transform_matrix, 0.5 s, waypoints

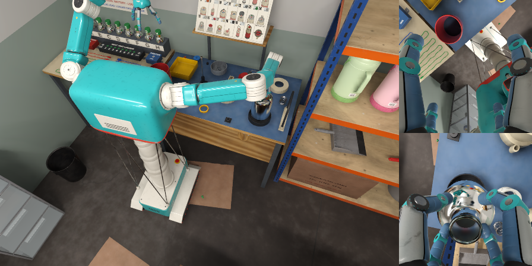R 370 -581 1000, -4 17 -98, 81 -57 -13, 55, tips 0 -31 123, 31 0 123, 0 37 124, -36 0 124. L 377 33 1340, -1 0 -100, 0 -100 0, 126, tips 0 73 123, 73 0 123, 0 -73 123, -73 0 123. Base. Camera -633 -616 2019, 52 22 -82, 30 -95 -6
right matrix: 0.584 0.811 -0.038 0.370 0.804 -0.570 0.169 -0.581 0.115 -0.130 -0.985 1.000; gripper: 0.055; thumb: 0.000 -0.031 0.123; index: 0.031 0.000 0.123; middle: 0.000 0.037 0.124; ring: -0.036 0.000 0.124
left matrix: 1.000 -0.003 -0.007 0.377 -0.003 -1.000 -0.003 0.033 -0.007 0.003 -1.000 1.340; gripper: 0.126; thumb: 0.000 0.073 0.123; index: 0.073 0.000 0.123; middle: 0.000 -0.073 0.123; ring: -0.073 0.000 0.123
base: 0.000 0.000 0.000

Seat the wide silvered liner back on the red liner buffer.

right matrix: 0.583 0.811 -0.036 0.370 0.807 -0.574 0.141 -0.585 0.094 -0.111 -0.989 1.000; gripper: 0.039; middle: 0.000 -0.003 0.106; ring: 0.002 0.000 0.106
left matrix: 1.000 -0.003 -0.007 0.376 -0.003 -1.000 -0.004 0.033 -0.007 0.004 -1.000 1.340
